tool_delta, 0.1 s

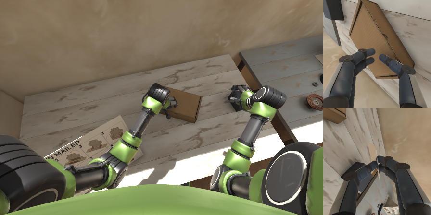R 374 688 433, -8 55 83, 3 -83 56, 0, tips 0 -6 144, 12 6 146, -12 7 146. L 56 781 395, 53 78 35, -72 62 -30, 8, tips 0 13 143, 12 -12 145, -12 -13 145. Base. Camera 902, 0 90 44, 100 0 0

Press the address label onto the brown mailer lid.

R588494512495477499500t500511495i500491495m500492497 L468487514487517525495t500495499i500504499m500504499 B500500500
